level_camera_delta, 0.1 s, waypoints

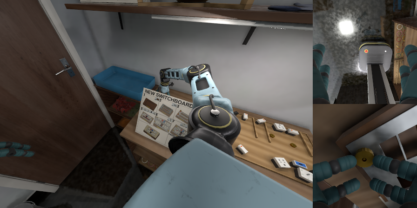R 51 583 630, -7 100 -5, 54 0 -84, 19, tips 18 -18 109, 19 17 109, -19 14 108, -19 -15 107. L -465 355 76, 0 100 0, 58 0 81, 112, tips 19 66 131, 19 -66 131, -19 -66 131, -19 66 131. Base. Head -54 46. Camera 626, 0 72 70, 100 0 0

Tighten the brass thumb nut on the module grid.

R497502513500575500485t500502499i500496498m500499500r500502499 L500500500500500500500 B500500500 E501500
